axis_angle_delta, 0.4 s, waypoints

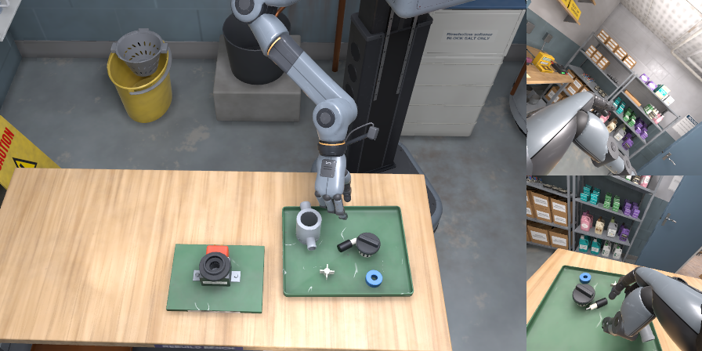R 401 -386 110, 19 24 -95, 74 -67 -2, 19, tips 17 22 123, 26 71 125, 6 44 75, -13 40 67. L 563 21 496, 25 -96 -13, -97 -25 -2, 96, tips 17 13 122, 29 -106 123, 6 -107 125, -18 -107 121. Base. Camera 1009 -779 1222, -55 18 -81, 34 94 -2

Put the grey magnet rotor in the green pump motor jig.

right position: 4.0 -2.7 -2.3; rotation: -0.24 0.04 0.97 31.1; thumb: 0.0 0.0 0.0; index: 0.0 0.0 0.0; middle: 0.0 0.0 0.0; ring: 0.0 0.0 0.0
left position: 0.0 0.1 0.0; rotation: -0.63 -0.69 -0.36 0.1; middle: 0.0 0.0 0.0
base: 0.0 0.0 0.0
